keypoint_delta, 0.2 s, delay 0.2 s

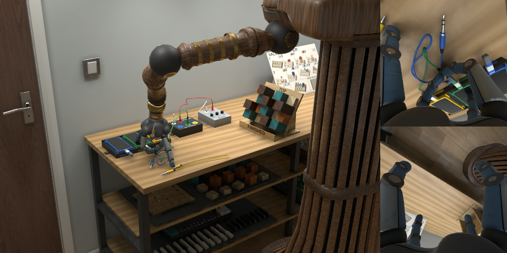R 886 655 2238, 0 100 0, -93 0 -38, 195, tips 0 -110 179, 109 0 179, 0 109 179, -109 0 179. L -171 914 1848, -9 99 10, -74 0 -67, 2, tips 0 10 163, 130 1 170, 0 -12 164, -125 -2 172. Base. Camera 938, 0 39 92, 100 1 0

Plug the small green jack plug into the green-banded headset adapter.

R499500501500500500500500500t500500500i500500500m500500500r500500500 L496504509502499501494499496t500475475i492498505m501537459r508502504 B500500500
